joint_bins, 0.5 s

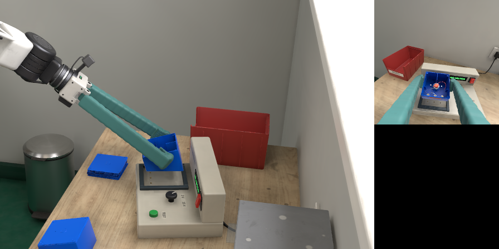R joints -14 7 115 112 -38 95, 911 -21 146, 67 -41 -61, -52 -85 0, 105. Torso joints 162. Camera 136 -1123 865, 55 71 -43, 80 -60 4

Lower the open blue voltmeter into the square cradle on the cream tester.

128 132 137 112 132 148 131 128
